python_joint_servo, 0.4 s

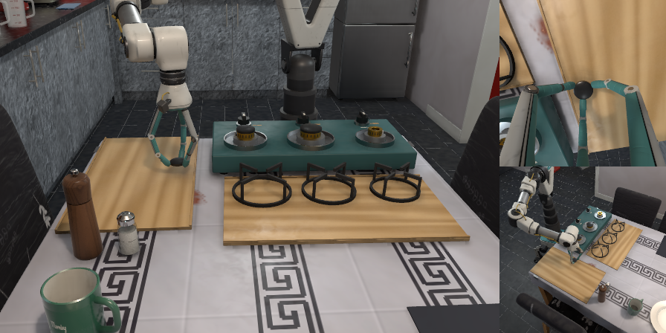R joints 72 82 -82 85 -92 77 -30, 463 -537 45, 0 0 -100, -84 -54 0, 35, tips 0 -23 199, 22 13 199, -20 12 199. Torso joints 319. Base. Camera 1538 -694 549, -86 28 -44, 30 95 1
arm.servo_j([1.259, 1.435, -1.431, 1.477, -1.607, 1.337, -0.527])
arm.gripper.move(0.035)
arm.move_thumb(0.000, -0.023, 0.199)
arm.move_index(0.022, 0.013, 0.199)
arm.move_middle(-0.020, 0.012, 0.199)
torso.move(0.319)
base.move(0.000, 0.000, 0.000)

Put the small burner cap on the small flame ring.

arm.servo_j([1.417, 1.326, -1.434, 1.626, -1.633, 1.505, -0.273])
arm.gripper.move(0.020)
arm.move_thumb(0.000, -0.011, 0.195)
arm.move_index(0.005, 0.002, 0.193)
arm.move_middle(-0.002, 0.002, 0.193)
torso.move(0.320)
